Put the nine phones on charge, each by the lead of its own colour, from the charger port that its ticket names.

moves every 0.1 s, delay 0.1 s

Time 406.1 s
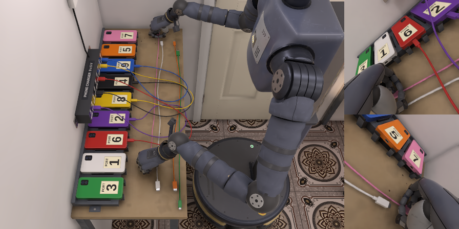C556 R484789562499599516400499501000t517540607i519554608m507543574r490540566l479539559e585741535 L480789385499600500600501502000t517460607i519446608m506457574r490459566l479461559e565731332

Rt503516489i503485490m500500497r500500497l501500497 Lt503481486i504518487
Rt503521485i504481486 Lt503479485i504519486m500500497r500500497l501500497
Rm500500497r500500497l501501497 Lm500500497r500500497
Rt503520486i504481487m500500497r500500497 Lm500500497l501499498
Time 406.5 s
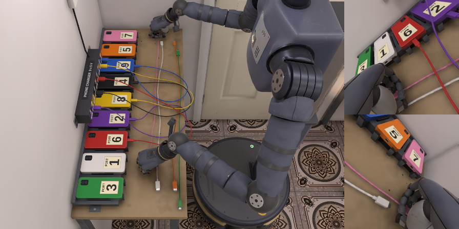C556 R484790562499599516400499501000t518541606i519554607m507543571r490540563l479539557e585741535 L480790385499600500600501502000t518459606i519446607m507456571r490459563l479461557e566731332

Rm500500497r500500497l500500498 Lm500500497r500500497l500500498
R501501500m500500497r500500497l500500498 L502501501m500500497l500500498
R501497500m500500497r500500497l500500498 L502497501m500500497r500499497l500500498
R501492499m500500497l500501498 L501492501m500500497l500499498
